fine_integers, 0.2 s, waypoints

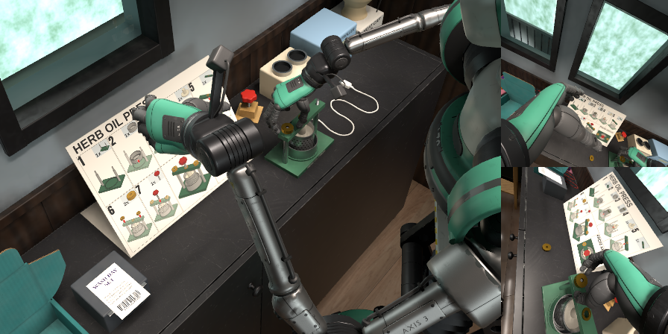R 375 -327 145, 0 -1 -100, 93 36 -1, 42, tips 15 18 124, 24 75 125, 6 75 125, -10 40 65, -22 40 58. L 494 65 545, 1 -84 -55, -100 -5 6, 96, tips 15 12 123, 21 -106 124, 4 -106 125, -13 -107 122, -28 -104 102. Base. Camera 275 697 1150, 12 -65 -75, -98 -19 0
37500,-32748,14469,-17770,-25897,117,4167,1464,1811,12417,2405,7457,12514,630,7499,12543,-984,4011,6494,-2180,3976,5823,49433,6505,54451,16793,-15471,8460,9600,1507,1196,12310,2111,-10563,12425,398,-10617,12531,-1257,-10692,12153,-2812,-10438,10222,0,0,0

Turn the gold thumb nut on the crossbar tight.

37730,-32898,14570,-13039,-28605,-29,4172,1503,1752,12418,2403,7462,12546,628,7460,12506,-988,4009,6568,-2082,3980,5913,49462,6535,54446,16793,-15471,8457,9600,1506,1196,12310,2112,-10563,12425,398,-10616,12531,-1257,-10692,12153,-2813,-10437,10222,-3,-13,-2
